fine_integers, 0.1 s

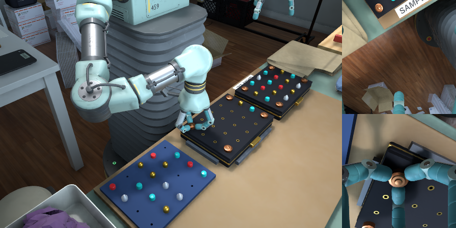R 397 -169 64, 0 0 -100, 7 100 0, 20, tips 0 -18 131, 15 8 132, -16 8 132. L 343 296 304, 0 0 -100, 0 -100 0, 142, tips 0 82 147, 71 -41 147, -71 -41 147. Base. Camera 796 -679 661, -53 55 -64, 72 70 1
39721,-16923,6448,-1078,-31388,16,1960,0,-1847,13143,1548,761,13174,-1568,817,13170,34285,29576,30418,31400,3,-33,14210,0,8202,14656,7110,-4106,14652,-7110,-4103,14653,0,0,0

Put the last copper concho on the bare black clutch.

39647,-16864,6443,155,-31397,26,484,0,-1647,13043,1248,661,13074,-1268,617,13070,34276,29561,30427,31392,1,-47,14210,0,8202,14656,7110,-4106,14652,-7110,-4103,14653,-3,8,1
